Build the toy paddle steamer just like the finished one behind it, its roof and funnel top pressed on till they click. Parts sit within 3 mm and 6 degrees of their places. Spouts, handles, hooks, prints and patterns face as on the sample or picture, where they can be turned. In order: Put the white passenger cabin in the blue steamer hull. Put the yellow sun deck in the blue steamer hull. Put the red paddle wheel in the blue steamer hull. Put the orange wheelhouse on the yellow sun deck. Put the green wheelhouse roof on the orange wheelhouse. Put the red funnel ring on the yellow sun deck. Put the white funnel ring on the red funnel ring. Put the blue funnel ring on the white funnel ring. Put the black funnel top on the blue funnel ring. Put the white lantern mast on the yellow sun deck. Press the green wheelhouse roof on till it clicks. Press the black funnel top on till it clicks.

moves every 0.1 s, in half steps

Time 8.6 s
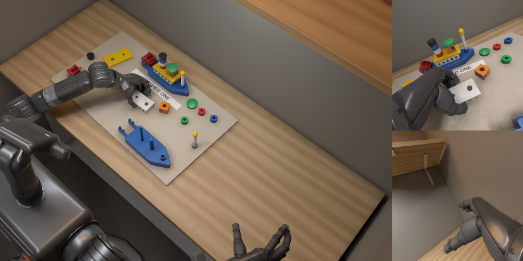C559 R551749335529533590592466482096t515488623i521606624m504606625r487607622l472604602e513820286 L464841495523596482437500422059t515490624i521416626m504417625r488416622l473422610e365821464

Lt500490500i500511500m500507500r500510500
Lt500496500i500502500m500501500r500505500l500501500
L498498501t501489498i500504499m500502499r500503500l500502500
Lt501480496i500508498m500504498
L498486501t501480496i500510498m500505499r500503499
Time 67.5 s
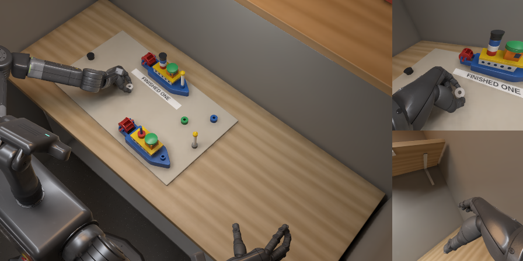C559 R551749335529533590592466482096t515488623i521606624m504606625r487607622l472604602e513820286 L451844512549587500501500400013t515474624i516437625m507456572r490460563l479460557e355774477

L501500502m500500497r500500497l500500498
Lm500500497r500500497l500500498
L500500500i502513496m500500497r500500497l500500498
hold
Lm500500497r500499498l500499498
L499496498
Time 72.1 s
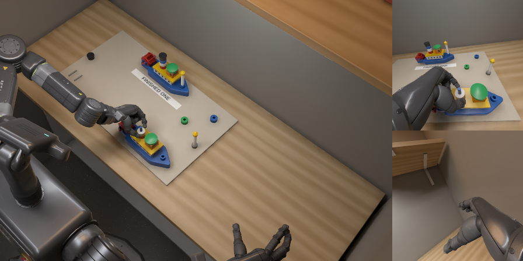C559 R551749335529533590592466482096t515488623i521606624m504606625r487607622l472604602e512820287 L469823450543587478455500411021t515479624i515431625m507455563r490457556l478459551e371763478

L534438516t500513500i500485500m499502507r500502507e518460495
L567442530499500498500t500508500m499500506e537464493
L593474540499502498500m500500505r500499503l501500502e562480493
L607506546r500500502l501500502e579506495
L612532550499502498500m500500502r500500502e586520494
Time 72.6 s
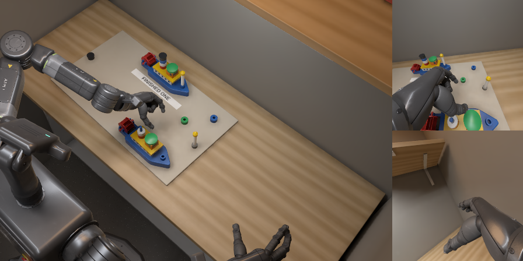C559 R551749335529533590592466482096t515488623i521606624m504606625r487607622l472604602e513820286 L485814456544587477454500411040t515491624i515416625m507457573r490459564l479461557e381757477

L612540550l500500502e588530490
L610542551500500496500r500501501e590534485
L609546549500500496500r500501501e591540479
L610542551500502496500e592538472
L609544549e596542463
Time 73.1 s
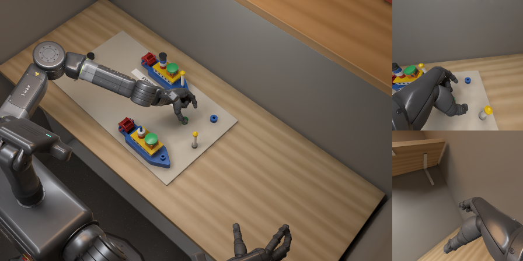C559 R551749335529533590592466482096t515488623i521606624m504606625r487607622l472604602e513820286 L513824468545586475452499412040t515491624i515416625m506457574r490460566l478461559e403764472

L603548546e595550457
L591550541499500498500e588554452
L565548530
L536540519501500497500
L513526507
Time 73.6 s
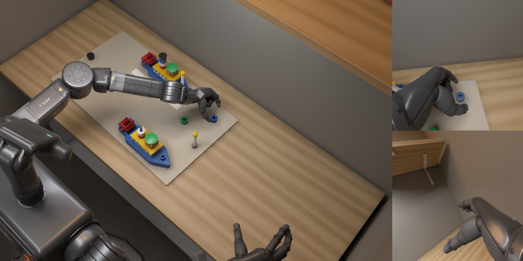C559 R552749335529533590592466482096t515488623i521606624m504606625r487607622l472604602e513820286 L533835477545585474451499413040t515491624i515416625m506457574r490460566l478461559e421776463

hold
hold
hold
hold
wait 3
L496496500
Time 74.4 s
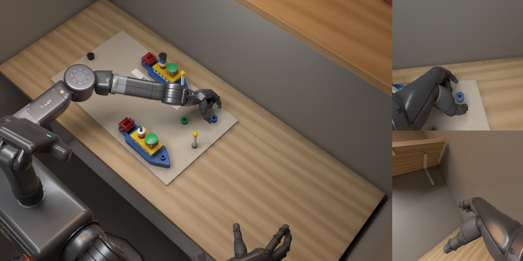C559 R551749335529533590592466482096t515488623i521606624m504606625r487607622l472604602e513820286 L533837477546585474452500412040t515491624i515416625m506457574r490460566l478461559e422777462

hold
hold
hold
L497514499t500497500i500503500
L496530500499498498500t500492500i500508500
L496538500t500488500i500512500
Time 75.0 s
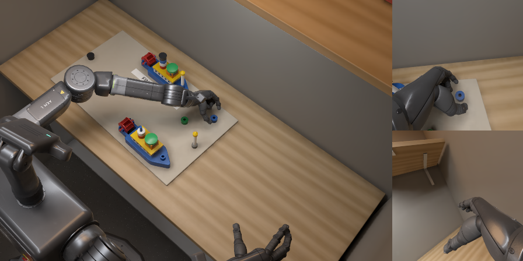C559 R551749335529533590592466482096t515488623i521606624m504606625r487607622l472604602e513820286 L533838477546585475452500412038t515490624i515418625m506457574r490460566l478461559e422779462

L498532501t500489500i500512500
L497520499t500490500i500512500
Lt500491500
Lt500491500i500506500
Lt500499499i500504499
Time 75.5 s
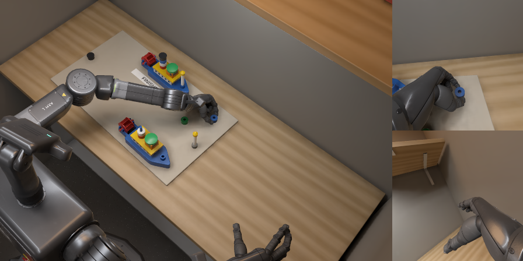C559 R551749335529533590592466482096t515488623i521606624m504606625r487607622l472604602e513820286 L533844477547585475452500412013t515473625i515434626m506457574r490460566l478461559e422782462

Lt500496498i501510497m500500498r500500498l501500499
L492486498t501490497i502515496m500500497r500500497l501500497
L477466492t501487497i502513496m500500497r500500497e480468518
L451444481t501485496i502513496m500500497r500500497l500500497
L417434466m500500497r500500497
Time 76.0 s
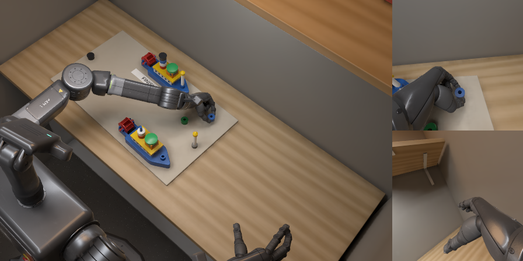C559 R551749335529533590592466482096t515488623i521606624m504606625r487607622l472604602e513820286 L531840476547585475452500412013t515475624i515437625m506457571r490460563l479461556e418776465

L393434454m500500497r500500497l500499498
L381436449500498500500t501486497m500500497r500500497l501499498e395448546
L380440448e398448535
L377440447m500500497r500499498l500499498e403456526
L377440447498500501500e401464520
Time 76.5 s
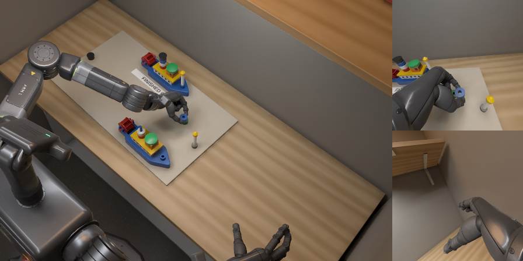C559 R551749335529533590592466482096t515488623i521606624m504606625r487607622l472604602e513820286 L505825465548585476454501411012t515474624i515437625m507456567r491460559l479460553e394765476

L377440447e402466513
L377444447498500501500m500499498r499499499l500499499e403466506
L381450449e405470502
L398466456
L425496468499500503500r500499499
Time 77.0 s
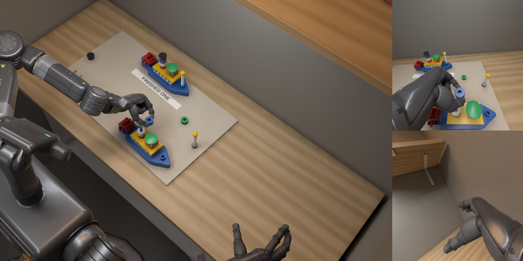C559 R551749335529533590592466482096t515488623i521606624m504606625r487607622l472604602e513820286 L474812451548584476454501411013t515474624i515437625m507455563r490459557l478458551e370758477

L458508482
L483508494
hold
hold
hold
hold
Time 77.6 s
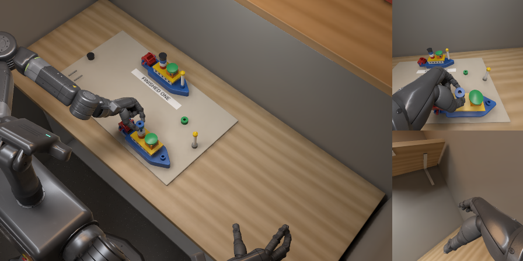C559 R551749335529533590592466482096t515488623i521606624m504606625r487607622l472604602e513820286 L468813449547585476454500411013t515474624i515437625m507455563r490458556l478458551e367759477

hold
L499500503
hold
L499500503
L499500503
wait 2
L498500501
L498502501501500497500
L498508501
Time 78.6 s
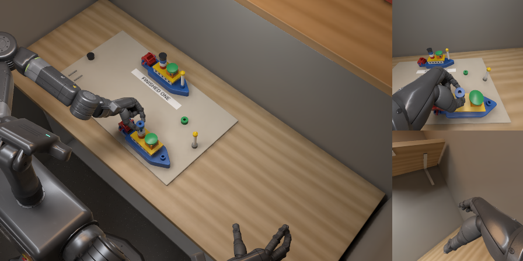C559 R551749335529533590592466482096t515488623i521606624m504606625r487607622l472604602e513820286 L468813449548584476454501411013t515474624i515437625m507455563r490458556l478458551e366759477

L498514501
L498518501
L498518501
L498518501
L498518501
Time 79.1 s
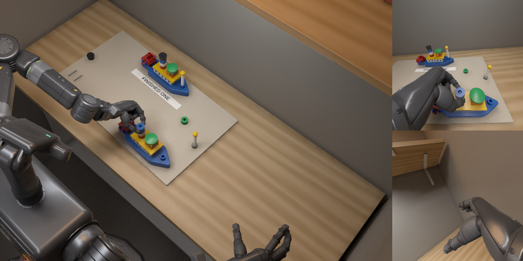C559 R551749335529533590592466482096t515488623i521606624m504606625r487607622l472604602e513820286 L468818449548584476454501411013t515474624i515437625m507455563r490458556l478458551e367762478

L498518501
L498516501e504500500
Le506500499
hold
Lt502485496r500499499
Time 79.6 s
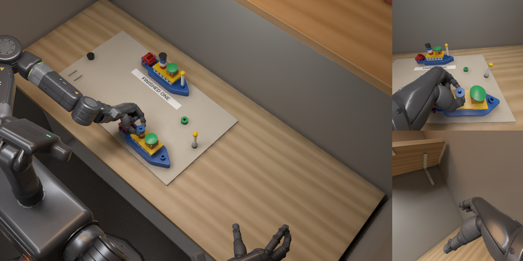C559 R551749335529533590592466482096t515488623i521606624m504606625r487607622l472604602e513820286 L468821449548584476454501411013t515474624i515437625m507455563r490458556l478458551e368764478

hold
hold
L498500501t501493498i501506498
L499502503t499500500i500501500
L499500503t499501500i500499500r500501500
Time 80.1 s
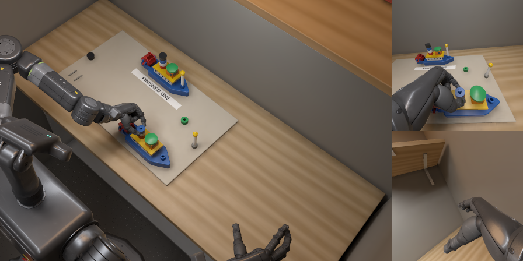C559 R551749335529533590592466482096t515488623i521606624m504606625r487607622l472604602e513820286 L468821449548584476454501411014t515475624i515436625m507455563r490457556l478458551e368764478

Lt500502500i500499500
L498496501t500502500i500498500
L498490501t500503500i500498500
L495472507500498500500t500507500i500490500m500500502r500501502l500502502
L487458518500494500500t500512500i500485500m500500506r500501506l500501503
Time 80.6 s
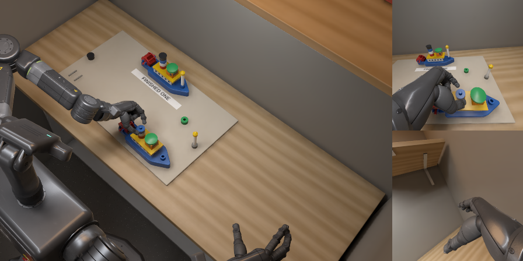C559 R551749335529533590592466482096t515488623i521606624m504606625r487607622l472604602e513820286 L468817450548584477455501411024t515481624i515428625m507455564r490459557l478459552e367763478

L469460551500488500500t500514500i500484500r500501505l501502505e447480491
L448472584500480500500t500509500m500500506l500501504e423494488
L435494606500474500500i500495500m500501505r500500502l500500503e409508484
L431514611499474503500m500501504r500500502l500500502e415522483
L434520612499474503500r500500502e425524480
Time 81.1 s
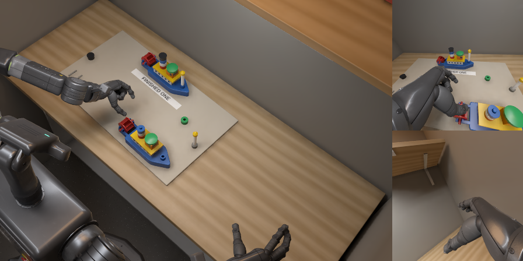C559 R551749335529533590592466482096t515488623i521606624m504606625r487607622l472604602e513820286 L457814469551585484470500405041t515492624i515415625m507457573r490459563l478460557e349762475

L433522610499474503500m500500501r500500502l500500501e431524479
L433524610500472500500r500500502l500500501e440520478
L433524610500472500500r500500502
L435522609501472502500
L435522609501472502500l501501501
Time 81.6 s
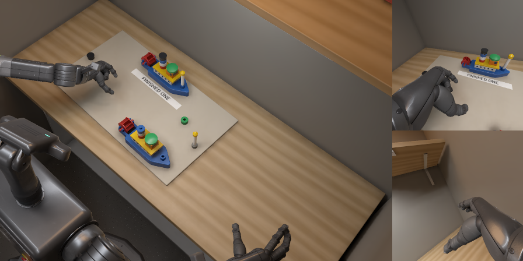C559 R551749335529533590592466482096t515488623i521606624m504606625r487607622l472604602e513820286 L440820497552585496492500400041t515492624i515415625m507457574r490459566l478460559e335768470

L436522611501474502500
L434524612501474502500e481508490
L434522612501472502500e491500496
L434522612500472500500
L436522611500472500500
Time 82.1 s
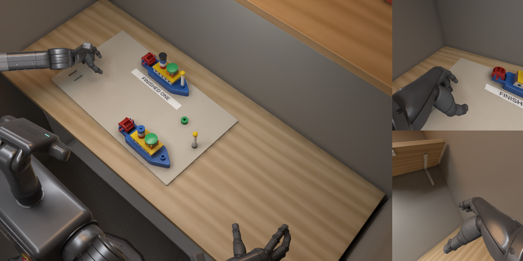C559 R551749335529533590592466482096t515488623i521606624m504606625r487607622l472604602e513820286 L423826527551585508517500401041t515492624i515415625m507457574r490459566l479461560e331770468

L436524608499472503500
L437528605501474502500
L445532594501476502500
L460536568501482502500
L478534539e519504510
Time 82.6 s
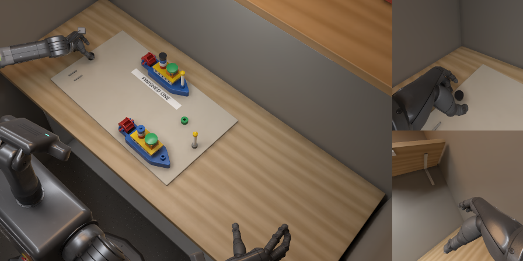C559 R551749335529533590592466482096t515488623i521606624m504606625r487607622l472604602e513820286 L409834549548586517535500406041t515492624i515415625m507457574r490459566l479461560e335772470

L491522516500496500500e513500507
Le506498503
hold
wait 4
L502498499
hold
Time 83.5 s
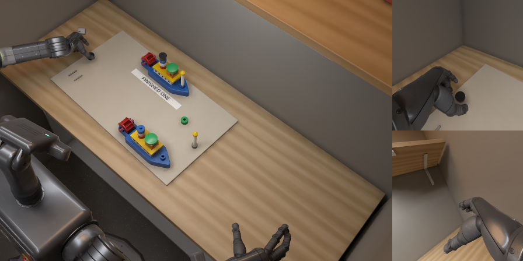C559 R551749335529533590592466482096t515488623i521606624m504606625r487607622l472604602e513820286 L409836550547586518536499407041t515492624i515415625m507457574r490459566l479461560e337772471

hold
hold
L501514497t500494500i500506500
L501530497502500499500t500489500i500511500
L501540497t500488500i500512500
L500534500t500490500i500512500
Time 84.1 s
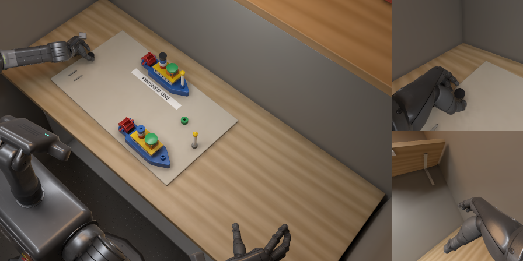C559 R551749335529533590592466482096t515488623i521606624m504606625r487607622l472604602e513820286 L409841550548586518536500407027t515483624i515425625m507457574r490459566l479461560e338773471

L500520500t500491500i500512500
Lt500491500i500506500
Lt500498500
Lt500497499i501506498r500500499l500500499
Lt501493497i502513496m500500497r500500497l500500497
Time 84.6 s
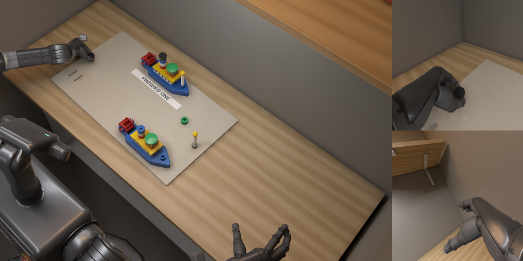C559 R551749335529533590592466482096t515488623i521606624m504606625r487607622l472604602e513820286 L409844550548586519536500407016t515476624i515434625m507457574r490460565l479461559e338774472

L503490494t501488497i502515496l501500497
L511472483501504502500i502512497m500500497r500500497
L525456459501510502500t501486497i502512497m500500497r500500497l501499497
L541452429500516500500m500500497
L555454406500522500500m500500497r500500497l500500498e474486487
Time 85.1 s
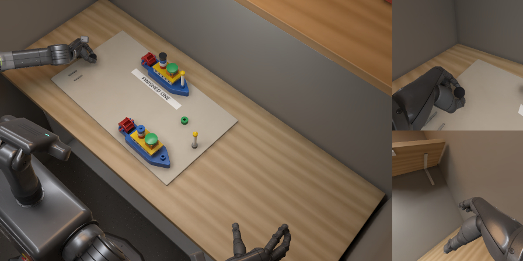C559 R551749335529533590592466482096t515488623i521606624m504606625r487607622l472604602e513820286 L415836540549586515529501404014t515475624i516436625m507456568r491460561l479460554e335773470

L561460395500526500500m500500497r500500497l500500498e484486491
L565464394498528501500
L565466394498526501500m500500497r499499498l500499498
L566466393500528500500
L565466391499528498500
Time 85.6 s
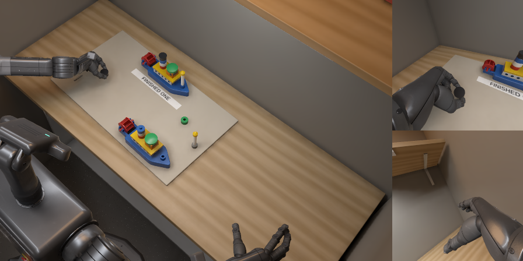C559 R551749335529533590592466482096t515488623i521606624m504606625r487607622l472604602e513820286 L431827513551586504507501400014t515475624i516436625m507456564r490459557l479460552e333770469

L565466394499528498500t502487497m500499498r500499499l500499499e521484509
L566464393498526501500
L566464393498526501500
L565466391498526501500i501513496r500499499
L565466394499528498500e549476519
